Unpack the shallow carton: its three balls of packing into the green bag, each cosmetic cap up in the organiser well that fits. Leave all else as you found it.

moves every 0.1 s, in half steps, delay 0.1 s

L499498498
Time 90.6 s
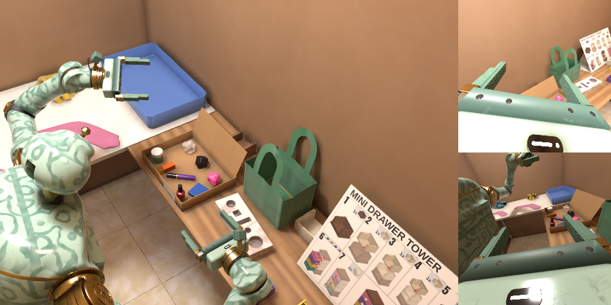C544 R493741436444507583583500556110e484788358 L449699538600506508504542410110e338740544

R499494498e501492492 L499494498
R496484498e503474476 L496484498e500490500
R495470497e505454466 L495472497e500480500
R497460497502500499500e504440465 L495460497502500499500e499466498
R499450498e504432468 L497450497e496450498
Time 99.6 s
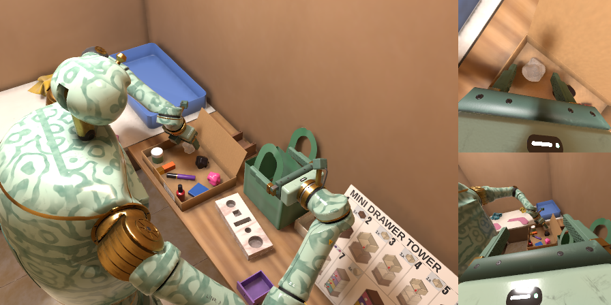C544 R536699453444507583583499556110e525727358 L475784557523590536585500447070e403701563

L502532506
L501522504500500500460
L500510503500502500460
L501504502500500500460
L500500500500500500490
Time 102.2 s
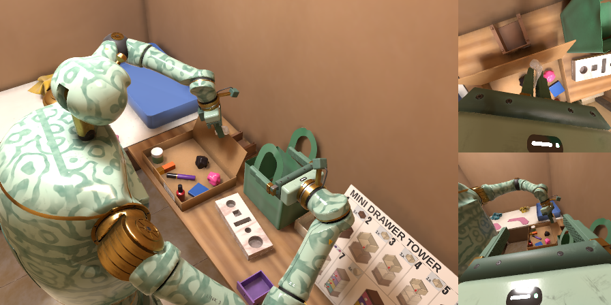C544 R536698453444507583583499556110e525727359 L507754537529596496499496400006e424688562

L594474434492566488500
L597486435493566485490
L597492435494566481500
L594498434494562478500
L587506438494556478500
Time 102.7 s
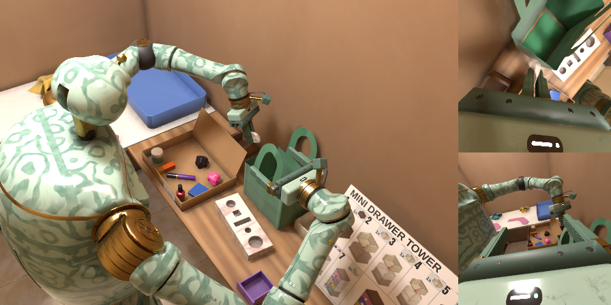C544 R536699453444507583583499556110e525727358 L532747520529592472442494419005e446689552

L566528454496544483500
L543552470497528487500
L519572489499514493500
L503578497
L497566503
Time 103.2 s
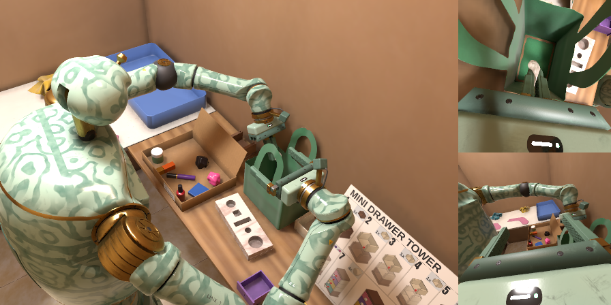C544 R536699453444507583583499556110e525727358 L547755509529586458418500443005e460698540

L498542501
L498520501
L497508500500500500539
hold
hold
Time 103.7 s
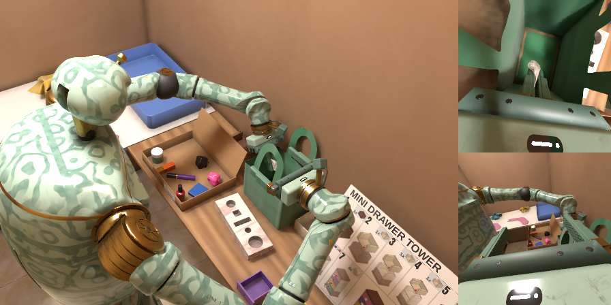C544 R536699453444507583583499556110e525727358 L547766509529586459418500443005e460704538

hold
hold
hold
hold
L498486501
L498472501500496500500
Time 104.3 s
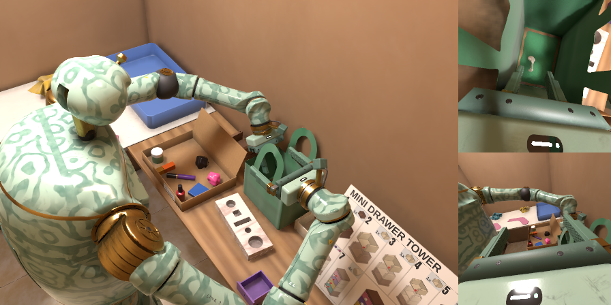C544 R536699453444507583583499556110e525727358 L547766509529586459418500443044e460704538

L493452501501490502500
L483440502503482503500
L461438507504474505500
L435450511504468507500
L412468515504464507500
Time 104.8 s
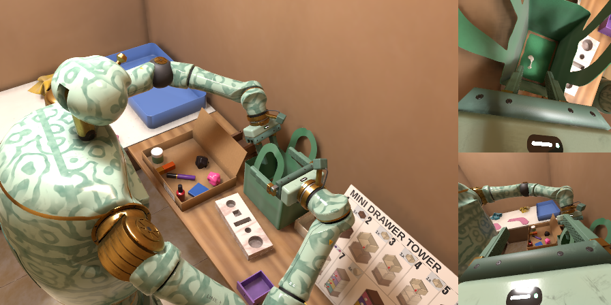C544 R536699453444507583583499556110e525727358 L543754510532588464425500434044e455696545

L402484516502462506500
L401508514502462506500
L407528515502462506500e429494535
L414554514501462504500
L421570513503460503500
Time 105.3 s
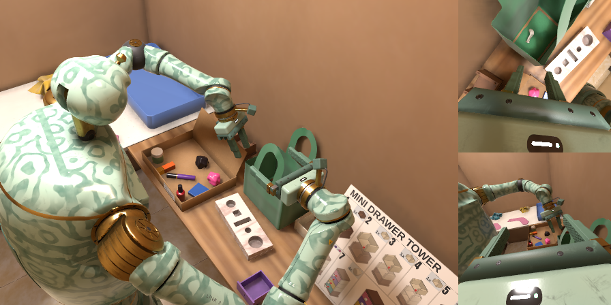C544 R536698453444507583583499556110e525727358 L520752514538590479452500412044e435690558

L423580511501460502500
L428578512500462500517
L435576511500464500500
L450566509502468499500
L470548505502476499500
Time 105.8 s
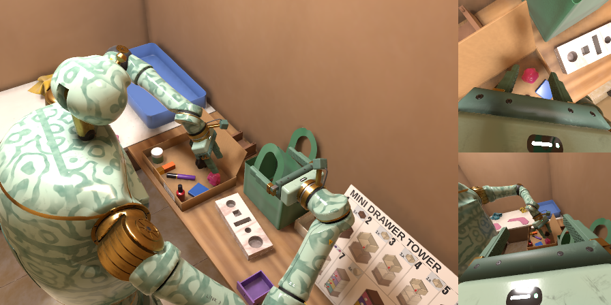C544 R536699453444507583583499556110e525727358 L501772518542590493485500401061e421700561

L484532503502484499500
hold
L498504501
hold
hold
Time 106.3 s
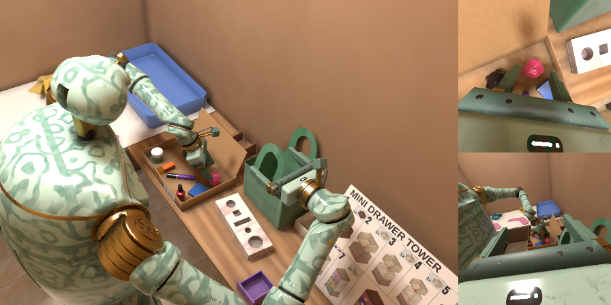C544 R536698453444507583583499556110e525727358 L497779519543590500498501400061e419705561

L504514499
L507528499498500501500
L510540499
L510544499e518520490
L507538499
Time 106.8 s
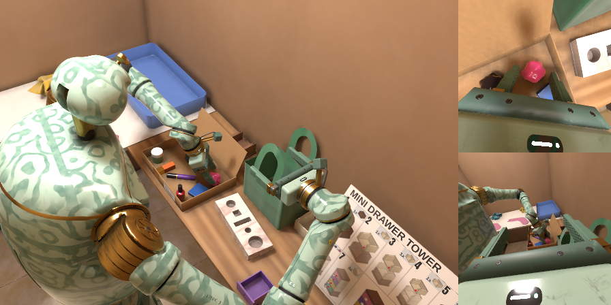C544 R536699453444507583583499556110e525727358 L499786519543590499498500400061e421707560

L506524498500500500460
L503512500500500500460
L502504499500500500460
L500500500
hold
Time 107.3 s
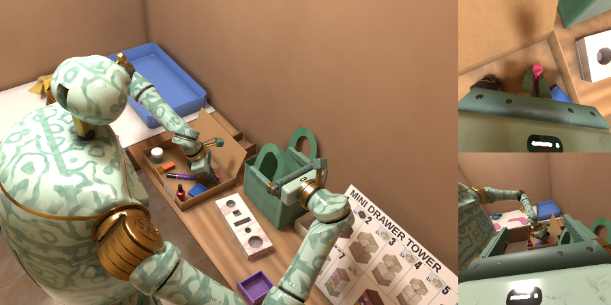C544 R536699453444507583583499556110e525727358 L500791519542591499498500400007e423710558

L500498500500500500497
hold
L499500498500500500505
hold
hold
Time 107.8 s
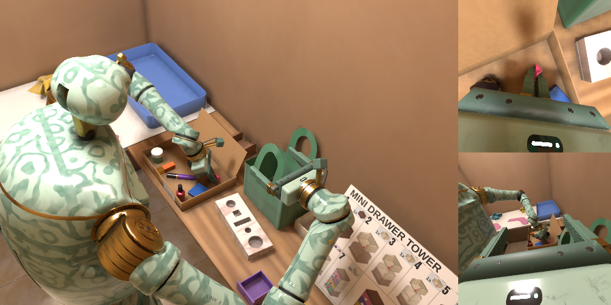C544 R536699453444507583583499556110e525727358 L500791519542591499498500400004e424710558

L500498500500500500497
hold
hold
L499490498500502500500
L499474498500504500500
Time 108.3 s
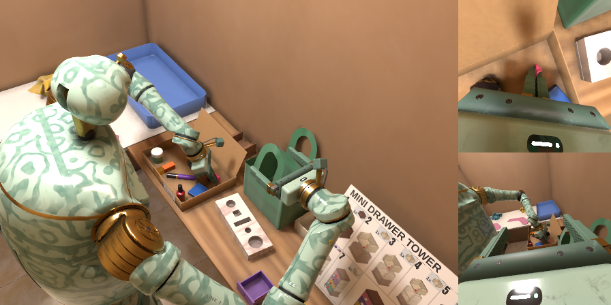C544 R536699453444507583583499556110e525727358 L500790519542591499498500400002e424710558

L504448499500510500500
L511422498498518501500
L527408495500526503500
L546402489500530503500
L560402487498532501500
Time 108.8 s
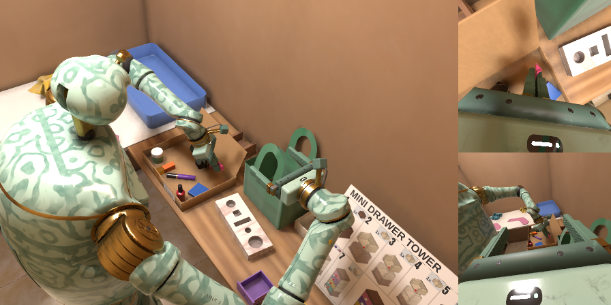C544 R536698453444507583583499556110e525727358 L504773518541591493482500402002e423702560

L569404488497534500500e547444491
L572410488497534500500
L576414487497532500500
L582436485499532498500
L593458483499532496500
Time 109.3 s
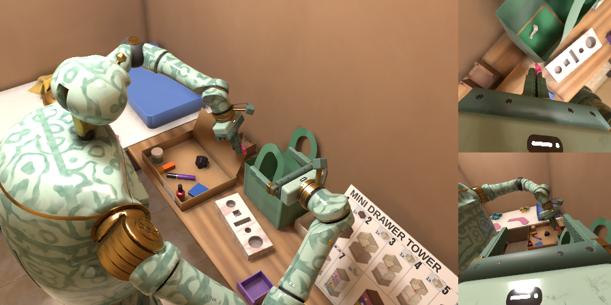C544 R536699453444507583583499556110e525727358 L522750514536591479454498411002e436689557

L602484483498532494500
L598506484498532494500
L579530487498532494500
L550554491498530494500
L524572495498528491500
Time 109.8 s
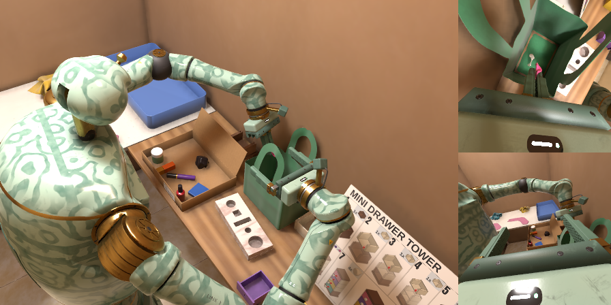C544 R536699453444507583583499556110e525727358 L545750510531589466430497428002e456691544

L506580498498528491500
L496570498498522494500
L496546498499514496500
L497522500
L497506500500502500540
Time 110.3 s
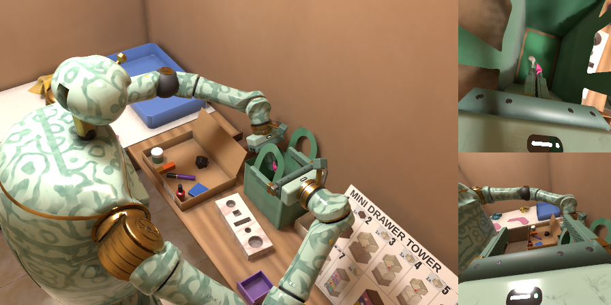C544 R536699453444507583583499556110e525727358 L547766509529586459418500443002e460702538

L497500500500500500540
L498500501500500500540
L498500501500500500513
hold
hold
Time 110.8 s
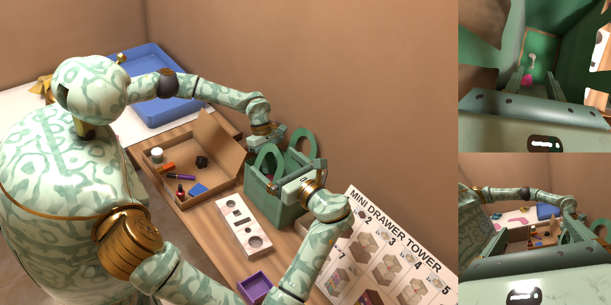C544 R536699453444507583583499556110e525727358 L547766509529586459418500443044e460703538

hold
hold
hold
L500486500
L500472500
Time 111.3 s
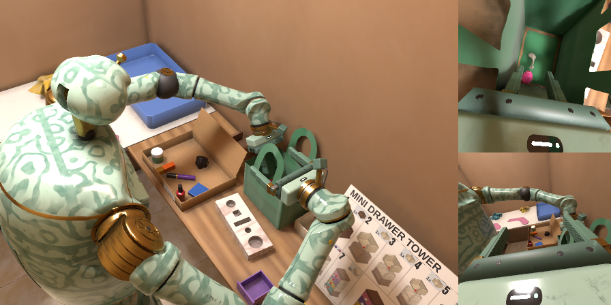C544 R536699453444507583583499556110e525727358 L547766509529586459418500443044e460703538

L496452501501498502500
L487440506501496502500
L465440514501488502500
L440452525501480504500
L418466537502472506500
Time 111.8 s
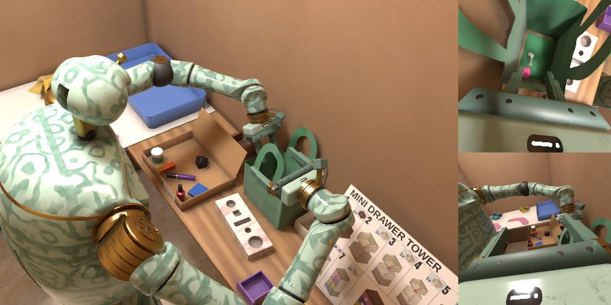C544 R536699453444507583583499556110e525727358 L542754512530587462422500438044e456696543

L405480543504466507500
L399492545504464507500
L399500545502464506500
L402520543502464506500
L408538540502464506500
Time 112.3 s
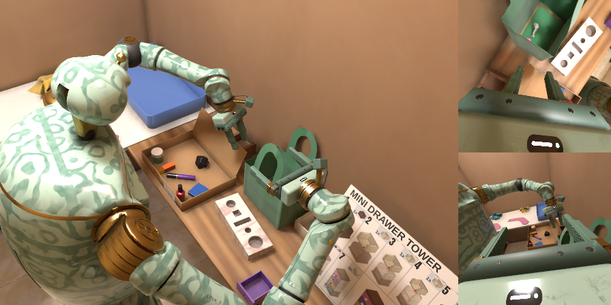C544 R536699453444507583583499556110e525727358 L518750523536590475444499417044e433690559

L412556539501462504500
L416566538503462503526
L418572537501464502500
L421572537503464500500
L428568533502464499500
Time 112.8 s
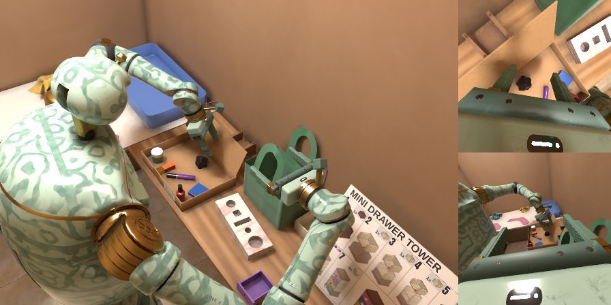C544 R536699453444507583583499556110e525727358 L496766533540591489475499403070e411694564

L441562527502468499500
L462548517500476500500
L482530510500486500500
L494514505
L498504501502498499500
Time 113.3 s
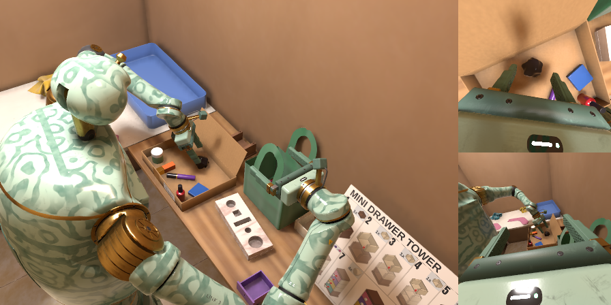C544 R536699453444507583583499556110e525727358 L485779539542591499497500400070e400700563

hold
hold
L503512500
L508528501
L511540501e527514498
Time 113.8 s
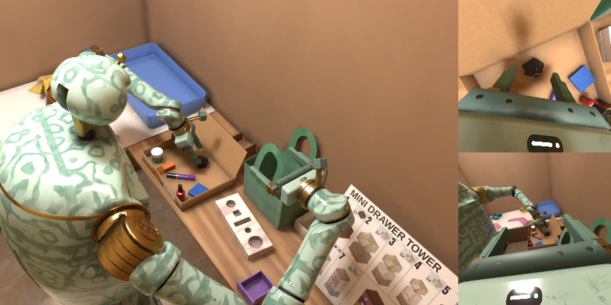C544 R536698453444507583583499556110e525727358 L486781539543590499497501400070e401700563

L513544500500498500500
L510536499
L506524500500500500460
L503512500500500500460
L500504500500500500460
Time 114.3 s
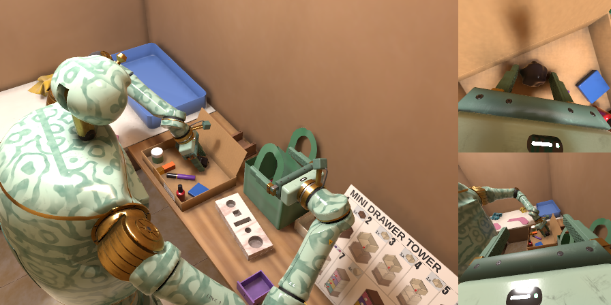C544 R536699453444507583583499556110e525727358 L489790539543590499498500400047e406704562

L500500500500500500490
L499498498500500500490
L499498498500500500490
L500498500500500500493
hold
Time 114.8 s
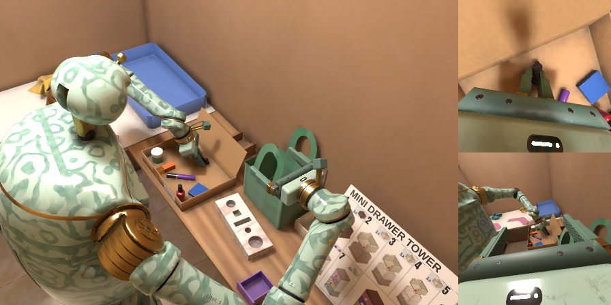C544 R536699453444507583583499556110e525727358 L489790539542591499498500400008e406705562

hold
hold
L499500498
L499500498502500499497
hold
L498500501500500500505
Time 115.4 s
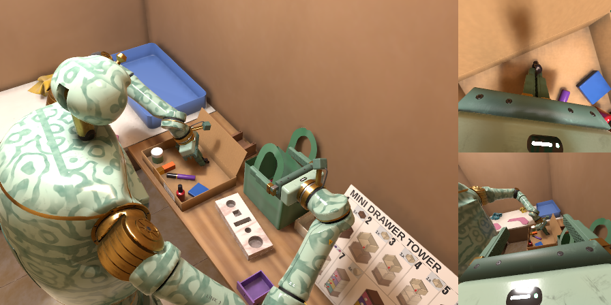C544 R536699453444507583583499556110e525727358 L489790539543590500498501400002e407705562

hold
hold
hold
L500498500500500500495
hold
hold
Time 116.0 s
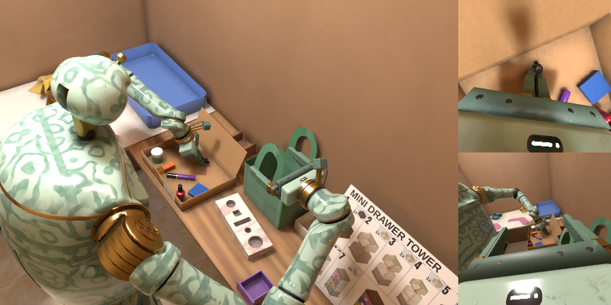C544 R536699453444507583583499556110e525727358 L489790539543590500498501400003e406705562

L499500498
hold
L499490498500502500500
L500476500500504500500
L505450496500512500500
L513428491498522501500
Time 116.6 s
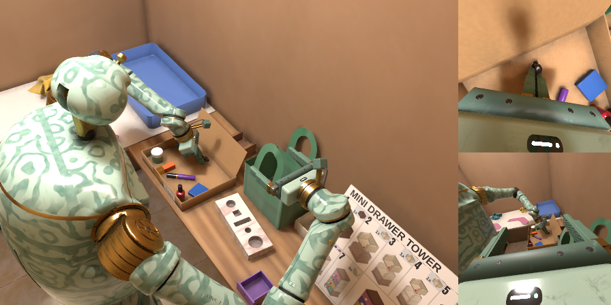C544 R536699453444507583583499556110e525727358 L489787539543590499495501400002e406704562

L532418482500530503500
L553422473500534503500
L571428463498536501500
L581432459497538500500
L585434458497538500500
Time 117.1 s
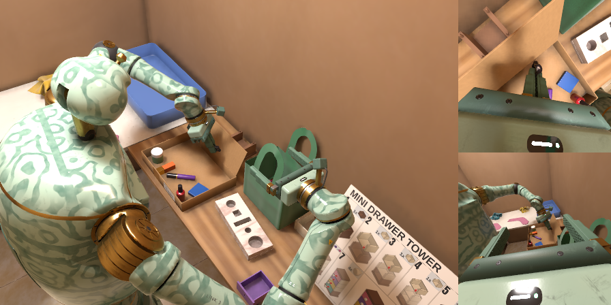C544 R536699453444507583583499556110e525727358 L501767532539591486467500406002e412696563

L585436458499538498500e585472482
L588444455497536497500e587476475
L593450454498536494500
L596462452498536494500
L598468452496536493500
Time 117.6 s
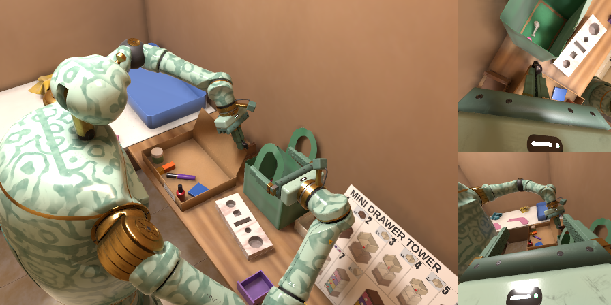C544 R536699453444507583583499556110e525727358 L524753521534590472438499422002e435690558

L595478454496534493500
L588488458496532493500
L565514468499524493500
L540544479500514494500
L518566493500508497500
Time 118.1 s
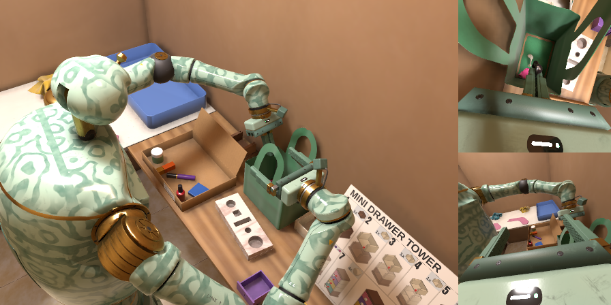C544 R536699453444507583583499556110e525727358 L546751510529587460419500442002e457692543

L504576499
L498564501
L498542501502498499500
L497520503
L498508501500500500540
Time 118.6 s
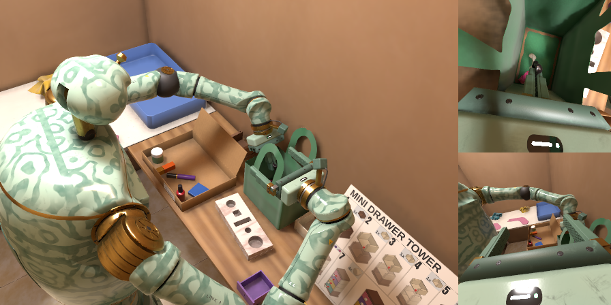C544 R536699453444507583583499556110e525727358 L547766509529587459418501443002e461702537

L498500501500500500540
L499500498500500500540
L499498498500500500513
hold
hold
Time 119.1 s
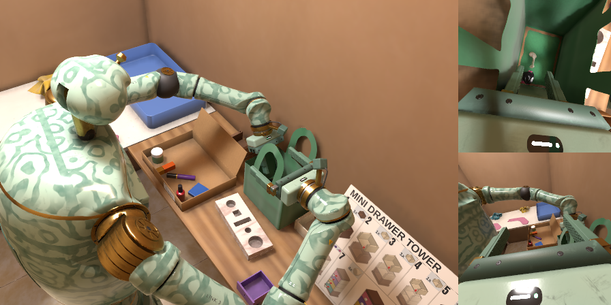C544 R536699453444507583583499556110e525727358 L547766509529587459418501443044e461702537

hold
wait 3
L497498500
hold
hold
L500486500
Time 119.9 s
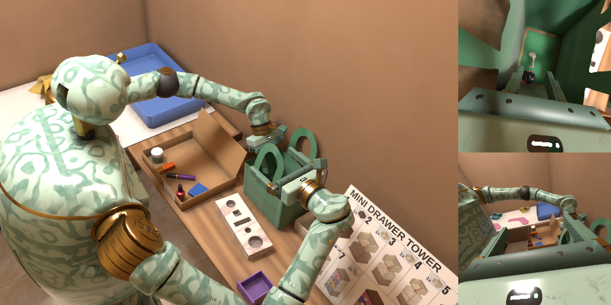C544 R536699453444507583583499556110e525727358 L547766509529587459418501443044e461702537

L500468500500496503500
L498440501499488511500
L493420504497480518500
L477424507497470527500
L455446512496462532490
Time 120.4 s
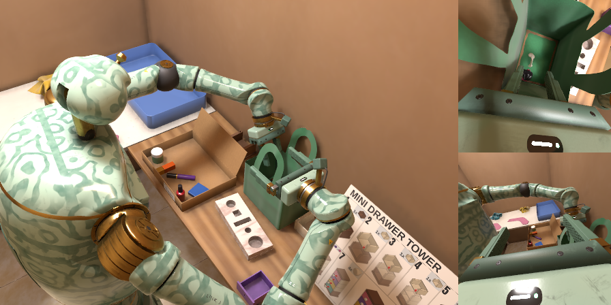C544 R536699453444507583583499556110e525727358 L546755510526588461423494437044e461695539

L428484520497458537500
L406516529497458537500
L391536533499458535500
L387540534502458536500
L386542533505458536500
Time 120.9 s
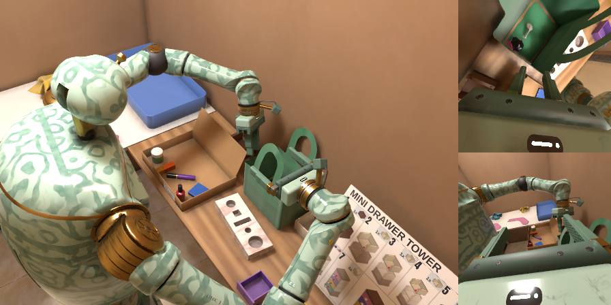C544 R536699453444507583583499556110e525727358 L527753516512593466455474414034e451688548

L386542533506458534500
L386542533506456534500
L385542536508456533500
L387542534509456532500
L386542533512456532500
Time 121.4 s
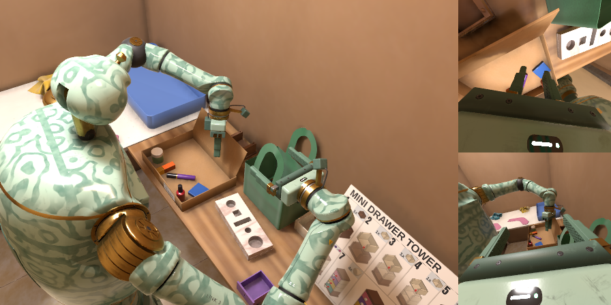C544 R536699453444507583583499556110e525727358 L498763525495596472501472404034e434689558

L386542533515456532500
L388542533515458529500e446500515
L397542531515458529500
L410540525515462527500
L437534515513472521500
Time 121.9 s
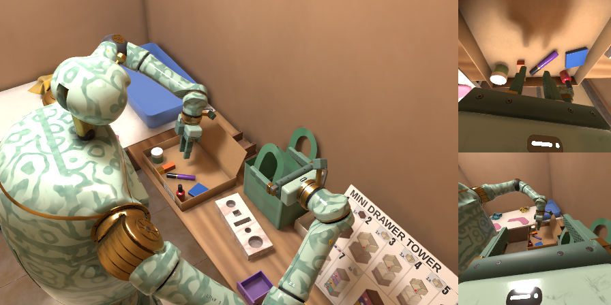C544 R536699453444507583583499556110e525727358 L470774533480596478543489411034e419690563

L464524507509484513500
L487512503505492506500
hold
L499500498
L499500498
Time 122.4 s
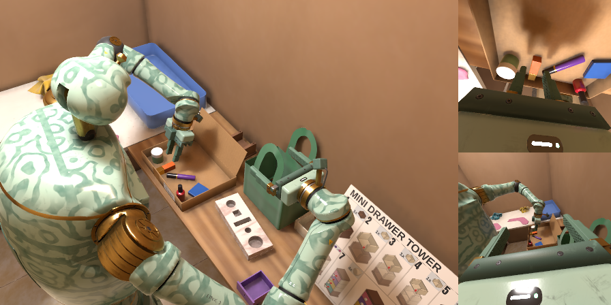C544 R536699453444507583583499556110e525727358 L462780536473594481557500418034e416692563

hold
hold
L496512495
L493528492497502500500
L491540489
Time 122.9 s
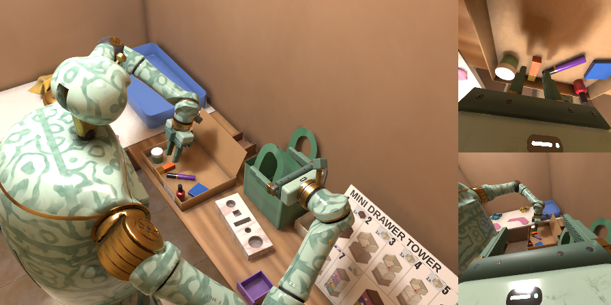C544 R536699453444507583583499556110e525727358 L461782535473594481557500418034e416692563

L491542489498502501500
L492536494
L495526497
hold
hold
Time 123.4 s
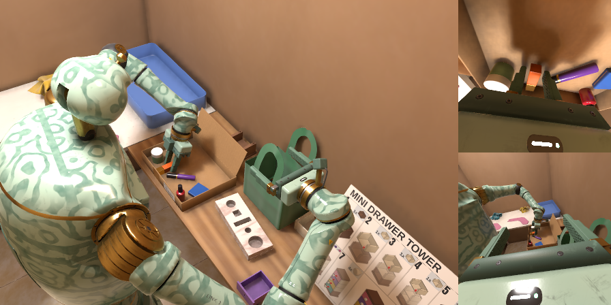C544 R536699453444507583583499556110e525727358 L459791533472594480556499417034e419697562

hold
L500500500500500500479
hold
L499500498
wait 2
L500500500500500500504
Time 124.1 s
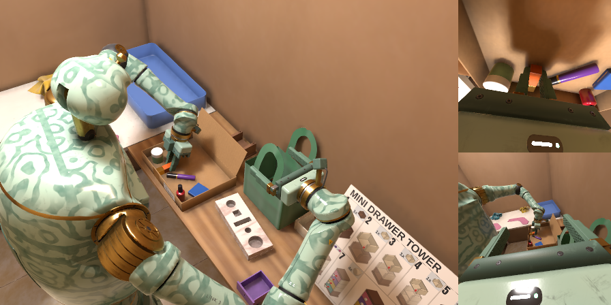C544 R536699453444507583583499556110e525727358 L459791533472594480556499417020e419697562

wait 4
L499488498
L500474500
L500454500
L500436500
L503426497499502498500
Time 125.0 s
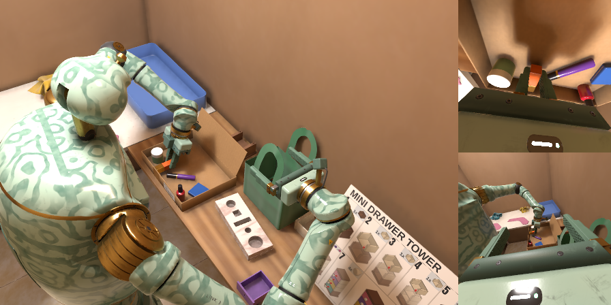C544 R536699453444507583583499556110e525727358 L460786533472594480556499417020e417695563

L506428492496504495500
L517442477487514488500
L530460461478524477500
L544476444470534465500
L552486431463538458500
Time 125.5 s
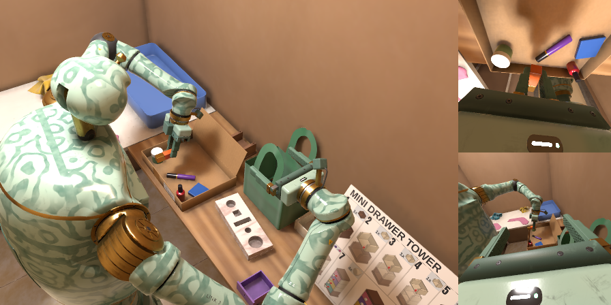C544 R536699453444507583583499556110e525727358 L463770529479594475547487412020e412689564

L555486423461538452500
L557484422461534449500e494520500
L555478420463530445500
L554474422463524445500
L552472426466518445500
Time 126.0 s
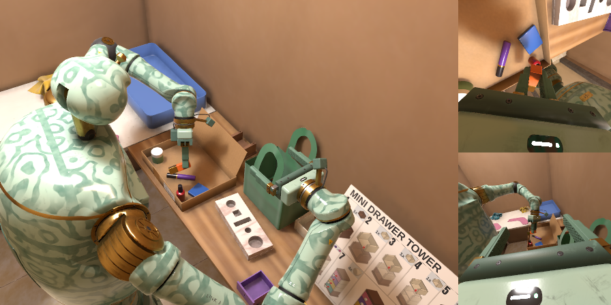C544 R536698453444507583583499556110e525727358 L477766510505586448503448415020e411694564

L551470427466514445500
L550466430468508445500
L549464434471502445500
L547464441474498448500
L548464445475492450500
